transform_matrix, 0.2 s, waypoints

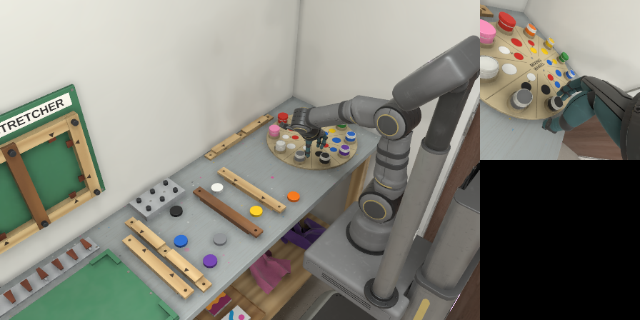R 368 -124 77, 0 -1 -100, -1 -100 1, 53, tips 13 7 105, 18 72 106, 4 72 105. Base. Camera -224 878 1019, 52 -55 -65, -74 -68 -1
matrix: 1.000 -0.010 0.003 0.368 -0.010 -1.000 -0.007 -0.124 0.003 0.007 -1.000 0.077; gripper: 0.053; thumb: 0.013 0.007 0.105; index: 0.018 0.072 0.106; middle: 0.004 0.072 0.105
base: 0.000 0.000 0.000

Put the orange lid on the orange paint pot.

matrix: 0.999 0.050 -0.001 0.353 0.050 -0.999 0.000 -0.060 -0.001 0.000 -1.000 0.077; thumb: 0.013 0.006 0.105; index: 0.018 0.072 0.105; middle: 0.004 0.073 0.106
